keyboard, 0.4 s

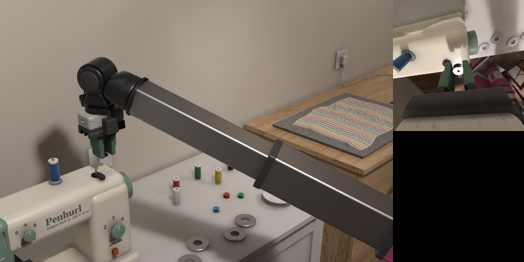R -225 556 1142, -1 100 1, 74 0 67, 19. Camera 899, 0 41 91, 100 1 0

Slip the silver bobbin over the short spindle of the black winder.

> a12 f4 s23 l1 x6
